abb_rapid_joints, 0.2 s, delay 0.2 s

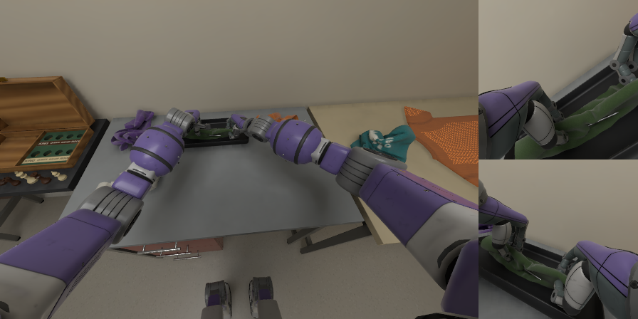R joints 72 23 -70 70 31 -26 59, 638 -4 839, 17 44 -88, 96 12 24, 0, tips 17 37 107, 21 50 108, 6 45 63, -10 43 56. L joints 60 14 -34 68 7 -51 32, 674 128 839, 21 0 -98, -98 0 -21, 7, tips 15 -23 124, 22 -47 124, 4 -45 125, -12 -47 122. Torso joints 465. Base. Head -5 55. Camera 142 -6 1341, 57 -5 -82, -9 -100 0
T_ROB_R: MoveAbsJ [72.3,23.2,-70.4,69.7,31.0,-26.2,58.6], vmax, fine, tool0;
T_ROB_R: g_MoveTo 0.0;
T_ROB_R: Set_thumb [17.1,37.2,106.5];
T_ROB_R: Set_index [20.7,50.3,107.9];
T_ROB_R: Set_middle [6.2,44.8,62.6];
T_ROB_R: Set_ring [-9.8,42.5,55.7];
T_ROB_L: MoveAbsJ [60.1,13.7,-33.8,68.0,6.6,-51.5,31.6], vmax, fine, tool0;
T_ROB_L: g_MoveTo 7.4;
T_ROB_L: Set_thumb [14.6,-23.5,124.3];
T_ROB_L: Set_index [21.9,-46.6,124.4];
T_ROB_L: Set_middle [3.8,-45.2,124.7];
T_ROB_L: Set_ring [-12.3,-46.9,121.8];
Set_torso [464.7];
Set_base [0.0,0.0,0.0];
Set_head [-4.9,54.9];

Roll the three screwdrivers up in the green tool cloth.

T_ROB_R: MoveAbsJ [72.6,23.7,-70.9,70.5,32.1,-26.5,58.1], vmax, fine, tool0;
T_ROB_R: Set_thumb [18.3,43.9,103.5];
T_ROB_R: Set_index [20.8,44.4,104.3];
T_ROB_R: Set_middle [6.2,44.8,63.0];
T_ROB_R: Set_ring [-9.8,42.0,55.8];
T_ROB_L: g_MoveTo 0.0;
T_ROB_L: Set_thumb [15.7,-36.0,121.7];
T_ROB_L: Set_index [20.7,-41.6,122.1];
T_ROB_L: Set_middle [4.2,-43.6,123.9];
T_ROB_L: Set_ring [-12.4,-46.4,121.4];
